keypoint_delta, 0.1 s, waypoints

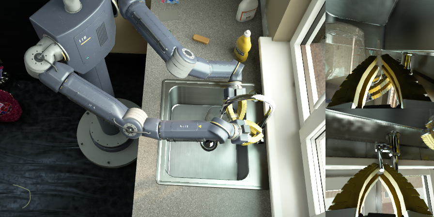R 397 1410 561, 80 58 16, -12 -11 99, 0. L 327 1507 666, 1 37 -93, 97 22 10, 6. Camera 2457, -1 90 44, 100 1 0

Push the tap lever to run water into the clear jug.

R499501500502498500502498500 L500500500494498499505501501
